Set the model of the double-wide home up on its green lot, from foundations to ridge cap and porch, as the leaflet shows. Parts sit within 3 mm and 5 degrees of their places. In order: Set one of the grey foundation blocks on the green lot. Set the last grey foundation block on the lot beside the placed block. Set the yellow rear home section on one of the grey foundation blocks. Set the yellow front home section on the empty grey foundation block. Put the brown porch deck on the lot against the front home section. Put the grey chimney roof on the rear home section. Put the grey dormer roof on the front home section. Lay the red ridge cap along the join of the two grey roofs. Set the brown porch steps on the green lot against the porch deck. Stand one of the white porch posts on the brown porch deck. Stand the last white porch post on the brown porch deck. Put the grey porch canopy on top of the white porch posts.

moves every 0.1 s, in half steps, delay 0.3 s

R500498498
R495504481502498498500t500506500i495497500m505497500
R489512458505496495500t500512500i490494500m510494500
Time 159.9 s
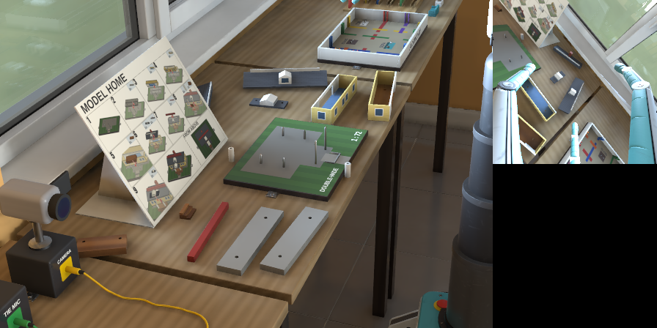C529 R554660775423564501496494600175t500404700i583548700m417548700e684655749

R480522426508492491500t500512500i490494500m510494500
R472530402510488489500t500511500i491495500m509495500
R469536385512486488500t500511500i490495500m510495500
R464540376514484488500t500511500i490495500m510495500e470502519
R465542372514484486500t500511500i491495500m509495500e457506525
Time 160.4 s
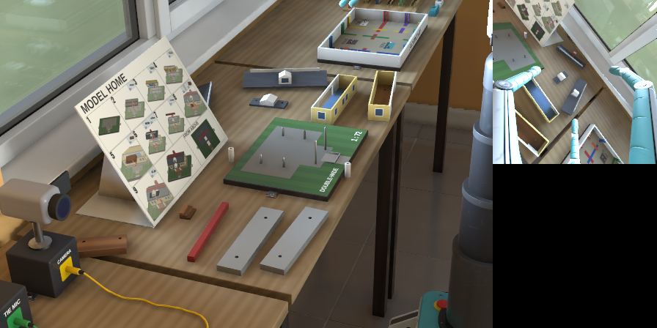C529 R552663766426567501492490599152t500418700i572541700m428541700e683654750

R463542370513484486500t500511500i491494500m509494500e442510529
R463540370513484486500t500511500i491494500m509494500e430512531
R463542370513482486500t500511500i490494500m510494500e417520525
R463542370513482486500t500511500i490494500m510494500e405532512
R463542370511482486500t500511500i490494500m510494500e395544499
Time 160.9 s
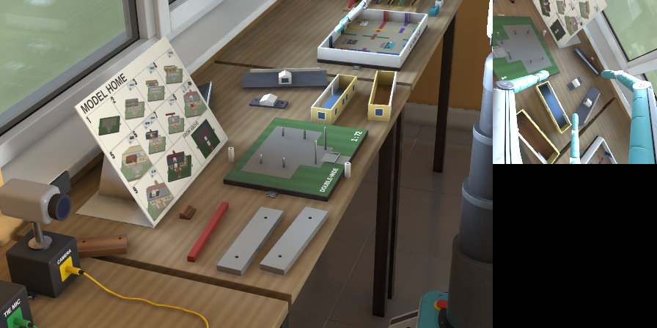C529 R545672741432574500481482596116t500436700i556532700m444532700e673656755

R463542370511482486500t500511500i490494500m510494500e390552479
R463542368511480486500t500512500i490494500m510494500e388556465
R463542368511480486500t500512500i490494500m510494500e391556451
R465542368509480485500t500512500i489494500m511494500e391548449
R463542368506480487500t500512500i489494500m511494500e387524471
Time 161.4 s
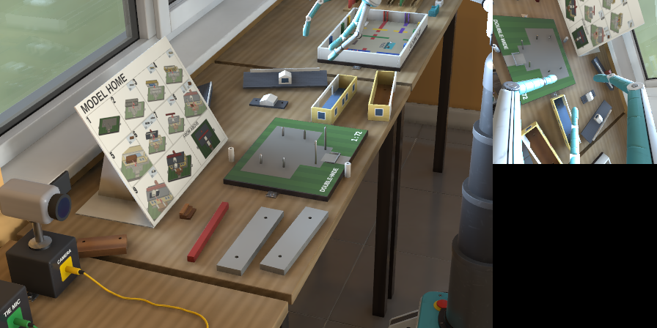C529 R538682715440580499467476592080t500454700i541523700m459523700e651665754

R465542370506480487500t500512500i489494500m511494500e379500494
R465544372504478487500t500506500i495497500m505497500e378486502
R465544372502478486500t500504500i495497500m505497500e379482496
R465544372498476486500t500505499i495497499m505497499e392490478
R466544375496476487500t500512497i486492496m514492496
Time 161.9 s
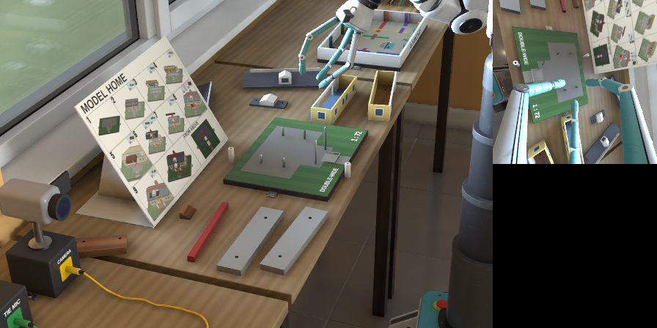C529 R531691689448585496453475585044t500473700i525515700m475515700e626670747

R464544374496476487500t500503499i496498499m504498499
R465544372494476489500t500496501i502502501m498502501
R465542372494476489500e440518423
R465544372492476488500i504502501m496502501e447516420
R465544372491474490500e451514419
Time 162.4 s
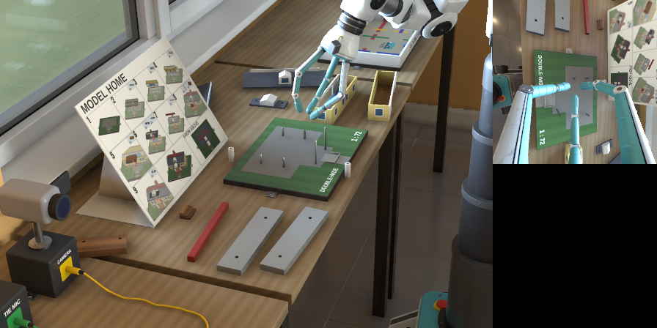C529 R524701663457590487438481576030t500478699i518511698m482511698e606671737

R465544372491474490500e453508419
R464544374491474492500e453504419
R462544374491476492500e453500419
R464544374489476492500e455496417
R464544374489476492500e455492415
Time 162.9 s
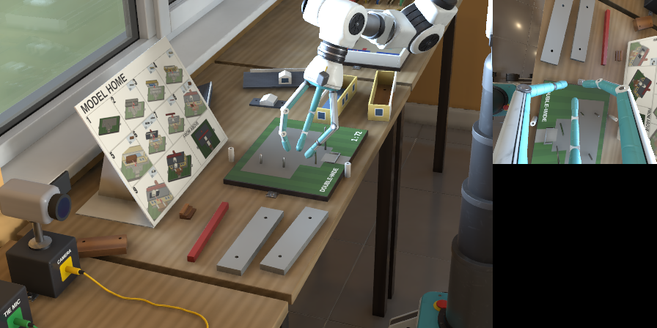C529 R517711637468592476424490565038t500475700i522513699m478513699e595673720

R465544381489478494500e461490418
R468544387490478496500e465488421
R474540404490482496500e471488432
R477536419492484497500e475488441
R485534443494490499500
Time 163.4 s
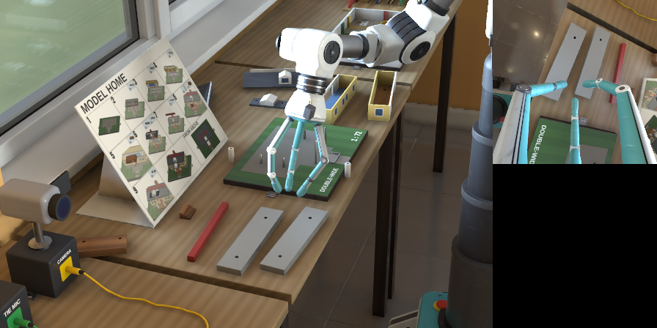C529 R511720612478591465415499552038t500475700i522513699m478513699e586672702

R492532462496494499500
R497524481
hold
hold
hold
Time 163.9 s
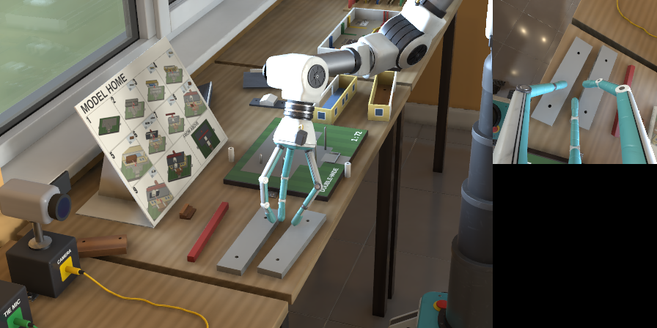C529 R508727600482590460411502545038t500475700i522513699m478513699e582670694

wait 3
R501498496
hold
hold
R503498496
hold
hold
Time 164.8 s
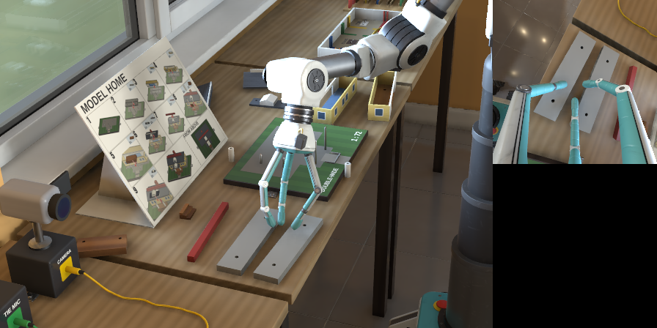C529 R507728600482590460411502545038t500475700i522513699m478513699e583670693

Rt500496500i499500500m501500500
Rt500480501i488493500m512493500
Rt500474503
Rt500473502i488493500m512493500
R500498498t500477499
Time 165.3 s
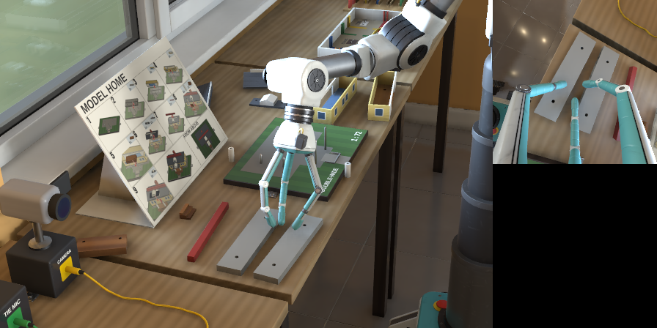C529 R508728600482590460411502545038t500468700i519511700m481511700e583670693

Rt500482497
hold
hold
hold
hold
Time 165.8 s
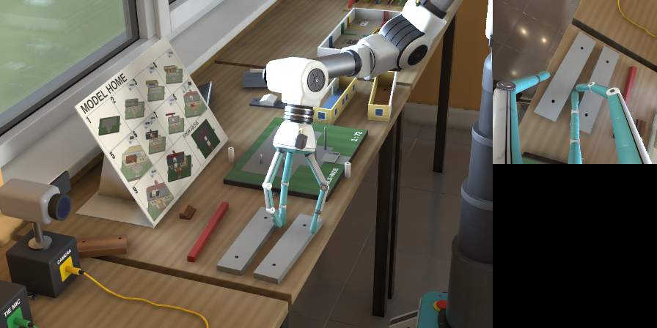C529 R508728600482590460411502545045t500431700i507504700m492504700e583670693

R501498496
R497500491
R496500487500498500500e484488501
R494500485e477484502
R494500487e477484502
R494500489
R494500487
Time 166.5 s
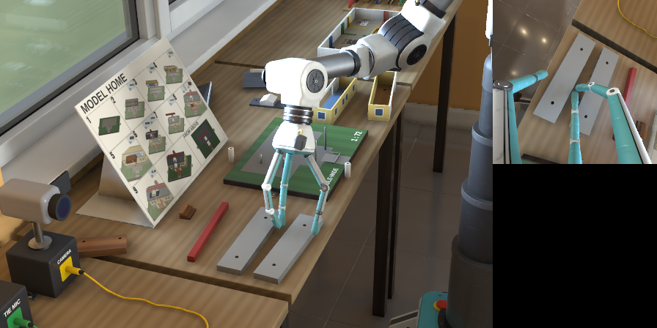C529 R507728598482590460411502545045t500430699i507504700m493504700e581669693

R492498485
R492500485
R494500485e485488491
R494502485e483486495
R494502485e480482499
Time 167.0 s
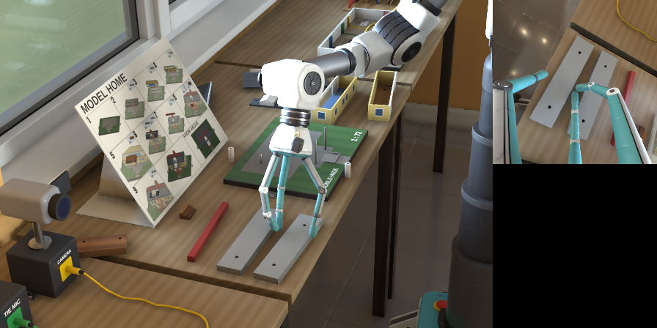C529 R505728596482590460411502545045t500430699i507504700m493504700e578667692

R496506487e484486497
R496508489
R499512494
R499514496
R500512498
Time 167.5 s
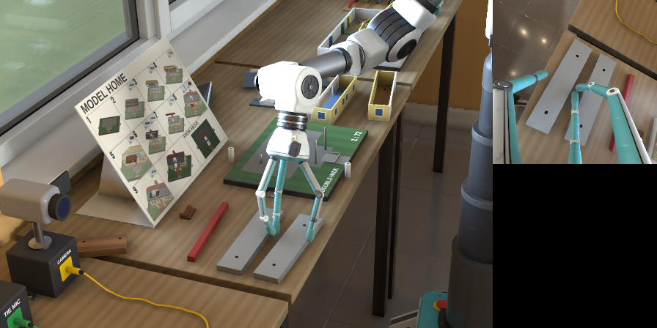C529 R504729593482590460411502545045t500430699i507504700m493504700e575664691

R500514498
R502514498
R502514498
R502512498
R500512498
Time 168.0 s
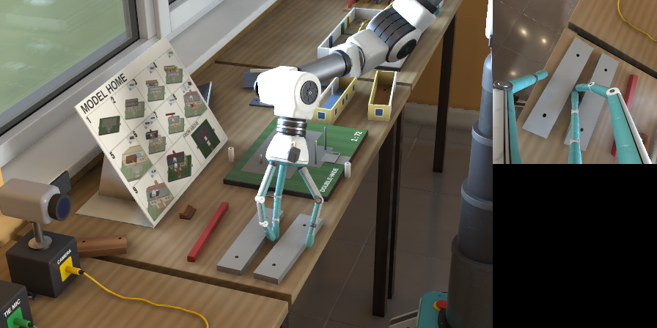C529 R504732593482590460411502545045t500430699i507504700m493504700e575664690

hold
R500506498
hold
R502500498
hold
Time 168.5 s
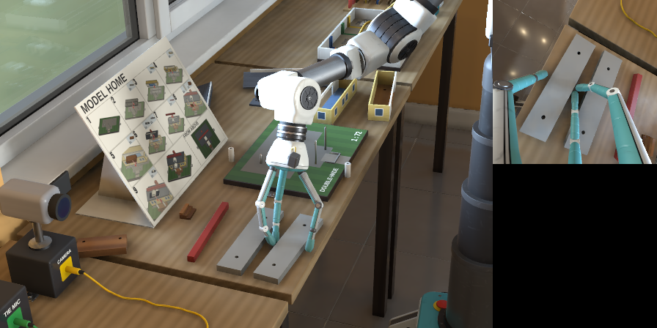C529 R504734593482590460411502545045t500430699i507504700m493504700e576665690

Rm499500500
Rt500503500i498499500m502498500
Rt500506500i496497500m504497500
Ri496497500
Rt500506500i496498500m504498500
Rt500506500
Rt500506500
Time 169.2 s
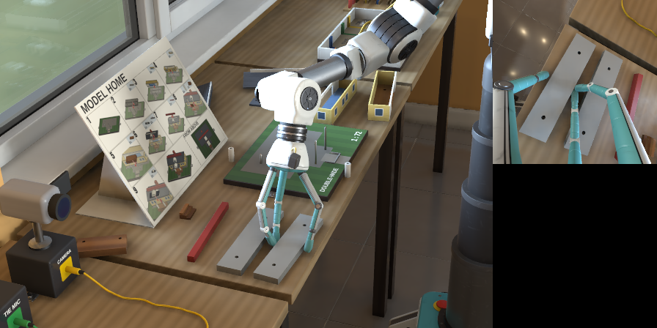C529 R504735593482590460411502545038t500436699i506502700m495502700e576665690

Rt500502500i496499498
Rt500512500i484491493m515492493
Rt500523499i472484485m527485485
Rt500531497i464480479m535480479
Ri465481479
Rt500531497i464480479m536480479
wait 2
R502472500
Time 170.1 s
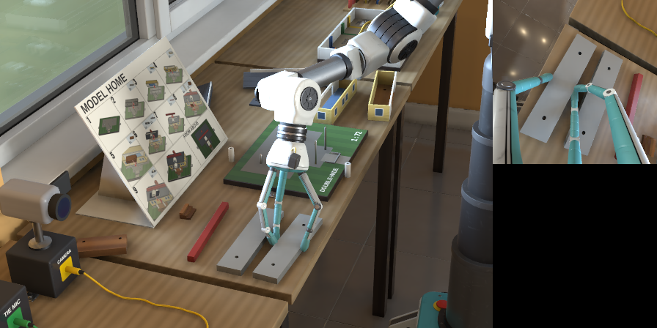C529 R504735593482590460411502545031t500443699i503502700m497502700e576665690

R501448508
R500428536
R499430569500498500500e497498564
R497442601e508502586
R498458621500496500500e514502596
R498474632e520500601
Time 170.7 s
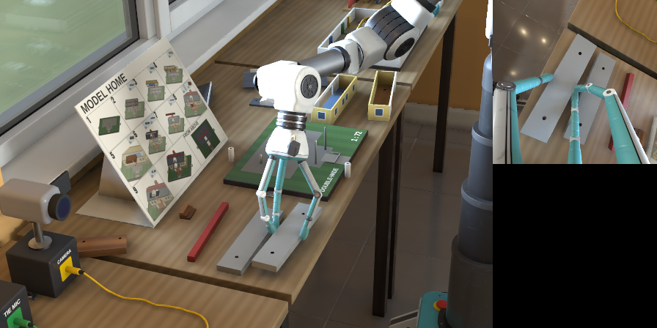C529 R504726598482590460410502544031t500443699i503502700m496502700e575664695

R498482635e524498601
R498488635500496500500e528496598
R498490635e529492594
R498490635e531488590
R496490633e532486587
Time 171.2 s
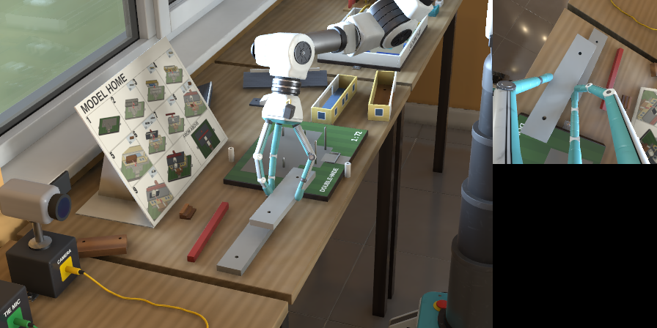C529 R503720624483590459410502543031t500443699i503502700m496502700e579664716

R496488633500498500500e533484583
R496490633500496500500e533482581
R496490635e534480577
R496490635e532478572
R498490635502498500500e533476568
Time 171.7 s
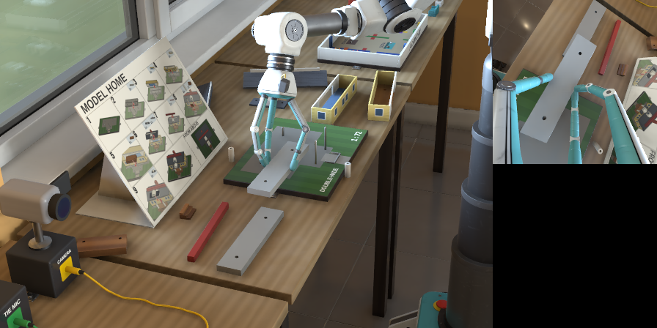C529 R501718651483590459409502541031t500443699i503502700m496502700e586662733

R498490633e532476564
R498494623502498498500
R497498613500498498500
R499504593
R498510575500498500500
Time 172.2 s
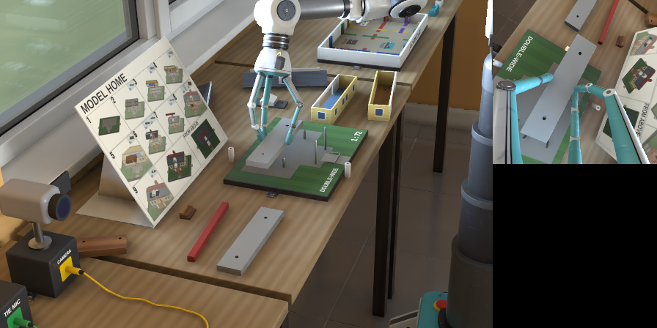C529 R500717679484590459408502539031t500443699i503502700m496502700e592657747

R500516547
R500522524
R501518506
hold
hold
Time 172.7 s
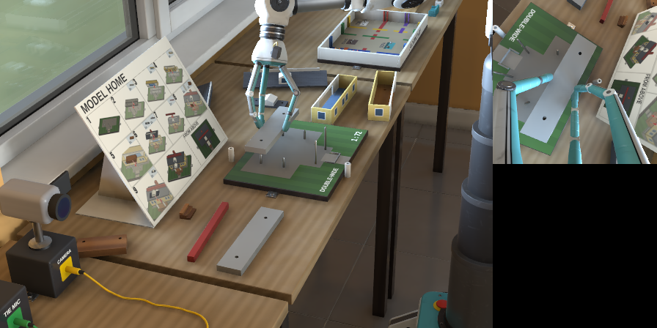C529 R500720694485590459408502538031t500443699i503502700m496502700e595655752

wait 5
R503496496
hold
hold
R502496498
hold
hold
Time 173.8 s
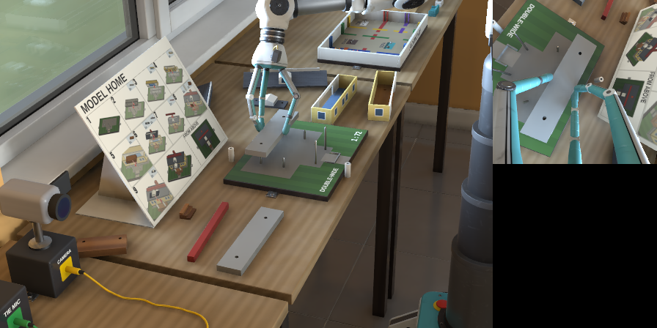C529 R500721694485590459408502538031t500443699i503502700m496502700e595655752

R500498498
R498502498
R498506500
R498508500
R498508500
R500508498
R500508498
R500508498
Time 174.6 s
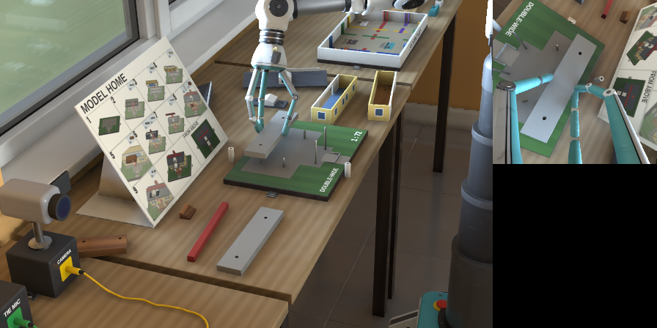C529 R499722694485590459408502538031t500443699i503502700m496502700e595655752

R500510498
R500510498
R500510498
R500510498
R502510498
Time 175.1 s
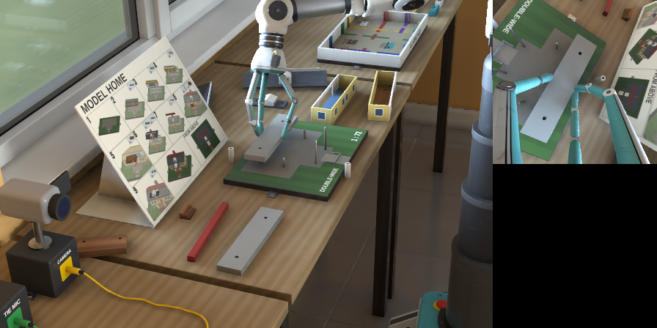C529 R499725694485590459408502538031t500443699i503502700m496502700e595656751

R502512498
R502512500
R502512498
R500510498
R500510498
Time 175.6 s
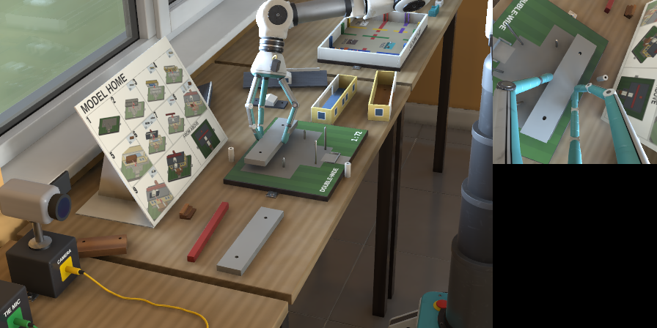C529 R499728694485590459408502538031t500443699i503502700m496502700e595657750

R500510498
R502512498
hold
R502504498
hold
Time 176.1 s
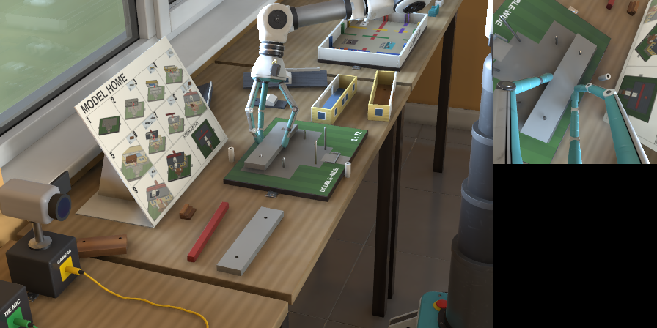C529 R499730694485590459408502538031t500443699i503502700m497502700e595657750

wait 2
Rt500486500i494497497m506497497
Rt500481498i504503500m496503500
Rt500481498
Rt500488499
Rt500501501m496502501
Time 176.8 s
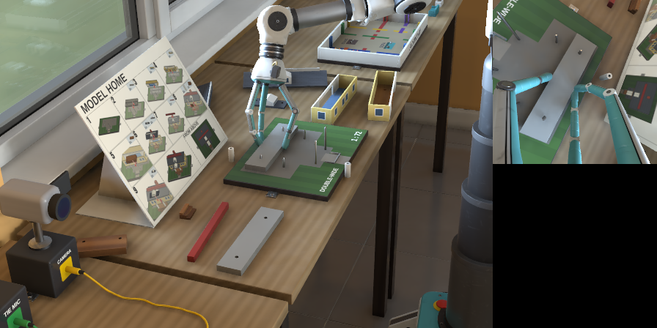C529 R499731695485590459408502538039t500433699i505501700m496501699e595657749

Rt500506502m495503501
Rt500507501m493503502
Rm492504502
Rt500502500m492503503
R500500498m492503503
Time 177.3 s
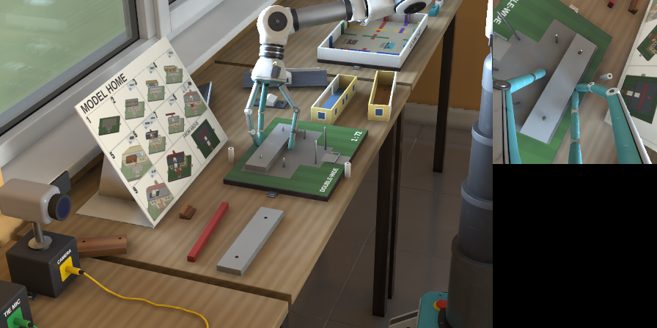C529 R499731694485590459408502538046t500428699i507504700m493504699e595657749

Rm492503504
Rm493502504
Rm494502503
hold
R503488494500502500500m494503502
R502462488500506498500e503498505
R503442470499522496500m495503501e504498503
R501436443497546491500m502500498e505506495
R504450417494568487500m505498498e505518481
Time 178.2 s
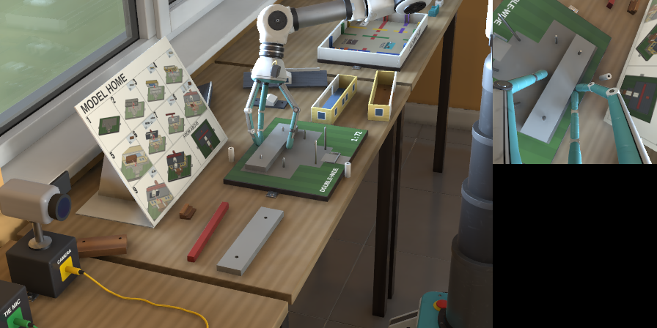C529 R499729694485590459408502539049t500430699i507504700m488506702e596657750

R505468399490580484500e506530466
R504482393487586484500e508540455
R504490393484590485500m501499500e508546442
R504494393482590487500e511550433
R504496393480590488500e513552423
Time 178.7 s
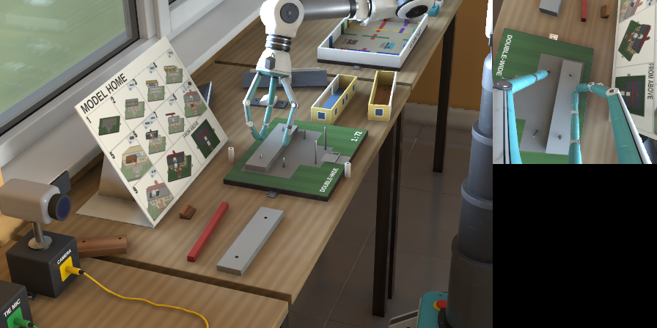C529 R499720680476590464433511573046t500430699i507504700m492505700e596661746

R504498393478590488500e515554413
R504498393476588488500e517554401
R503498395472588485500
R503498395468586483500
R503498397465584480500e499526409
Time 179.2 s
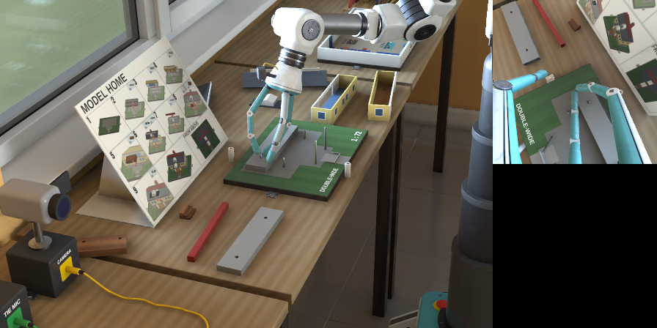C529 R499720659463588470489528595046t500430699i507505700m492504700e599672729

R501498397464582476500e479508434
R499498398464580474500e459492455
R498498402463578469500e448484461
R498496402461576465500e443478464
R500498405460574463500e441474464
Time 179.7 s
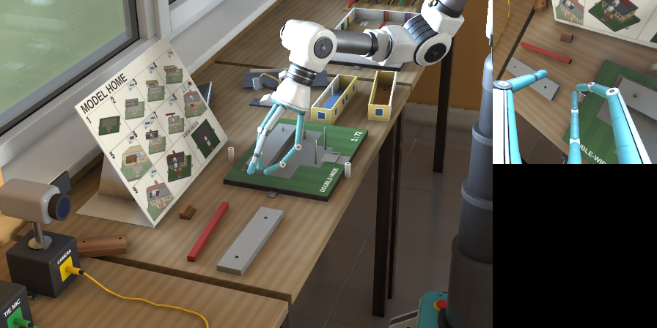C529 R499720638460587473547545576046t500430699i507504700m492504700e597677712

R500498405460574461500e439470463
R498498404462574459500e440466461
R498498406465574458500e438462459
R498498406467574456500e441462454
R499502409469572456500e450466449
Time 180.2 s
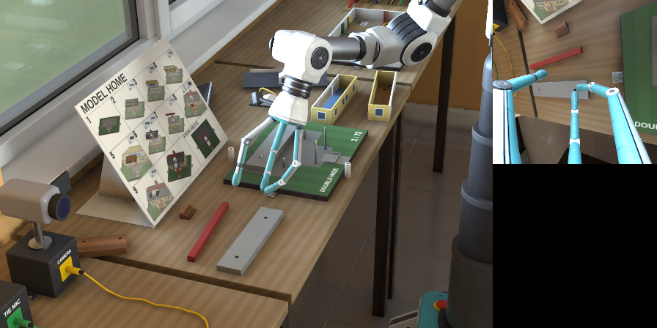C529 R499720619467589468587542527046t500430699i507504700m492504700e586672704

R498506415471568457500e458470446
R499514423476560461500e466474452
R499522435481552468500e470476459
R500528451486538477500e478482472
R501532472492522487500e486486486
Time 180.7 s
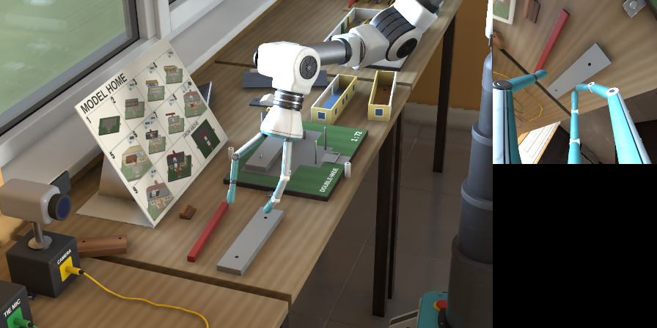C529 R499721601477590463596514475046t500430699i507504700m492504700e576665694

R500526488e492492497
R501516496e496496501
hold
hold
hold
